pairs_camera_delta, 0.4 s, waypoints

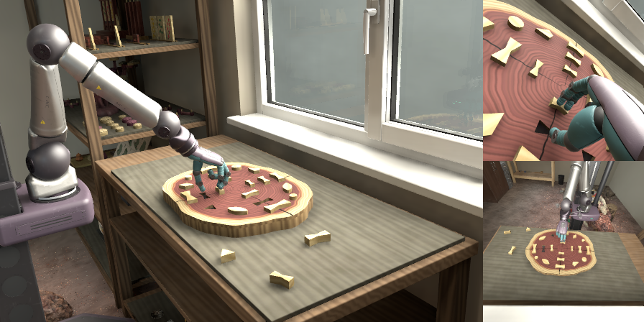R -89 73 1415, 7 94 32, 93 -18 32, 38, tips 15 20 124, 24 73 126, 7 73 125, -10 40 65, -22 39 59. Base. Camera 582, -6 -95 -31

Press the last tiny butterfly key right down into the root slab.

position x=-1 y=+18 z=+6 rotation rx=+0.0 ry=-0.1 rz=+0.3 grip=+1 thumb thumb_x=+0 thumb_y=+0 thumb_z=+0 index index_x=+0 index_y=+0 index_z=+0 middle middle_x=+0 middle_y=+0 middle_z=+0 ring ring_x=+0 ring_y=+1 ring_z=-1 little little_x=+0 little_y=+0 little_z=+0 | base forward=+0 left=+0 turn_left=+0.0
